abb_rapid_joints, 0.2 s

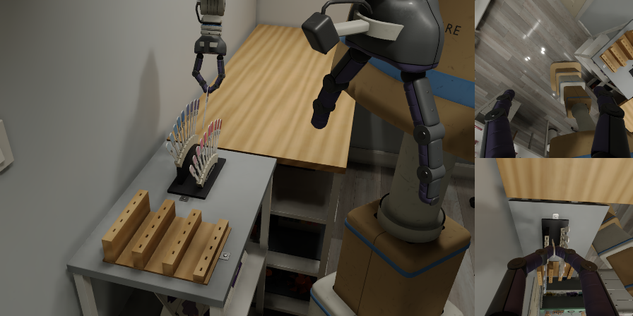R joints 85 101 -130 65 -44 37 -73, 119 -667 207, 20 26 -94, -72 70 4, 0, tips 0 -6 145, 0 7 146. L joints 134 18 -108 96 -83 41 -107, 369 177 536, 0 0 -100, 0 -100 0, 126, tips 0 75 146, 0 -74 147. Torso joints 722. Base. Camera 672 441 770, -43 -72 -54, -87 50 2
T_ROB_R: MoveAbsJ [85.4,101.5,-130.4,64.9,-44.4,37.2,-73.5], vmax, fine, tool0;
T_ROB_R: g_MoveTo 0.0;
T_ROB_R: Set_thumb [0.0,-6.4,145.0];
T_ROB_R: Set_index [0.0,6.5,145.8];
T_ROB_L: MoveAbsJ [134.5,18.1,-108.4,95.8,-83.4,41.3,-106.8], vmax, fine, tool0;
T_ROB_L: g_MoveTo 126.1;
T_ROB_L: Set_thumb [0.0,74.6,146.0];
T_ROB_L: Set_index [0.0,-74.0,146.6];
Set_torso [722.4];
Set_base [0.0,0.0,0.0];

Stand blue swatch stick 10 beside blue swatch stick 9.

T_ROB_R: MoveAbsJ [86.5,100.3,-134.0,64.8,-41.0,37.3,-71.2], vmax, fine, tool0;
T_ROB_R: g_MoveTo 0.5;
T_ROB_R: Set_thumb [0.0,7.6,137.8];
T_ROB_R: Set_index [0.0,-14.9,134.3];
T_ROB_L: MoveAbsJ [134.5,18.2,-108.3,96.0,-83.4,41.4,-106.7], vmax, fine, tool0;
Set_base [0.1,-0.1,0.0];
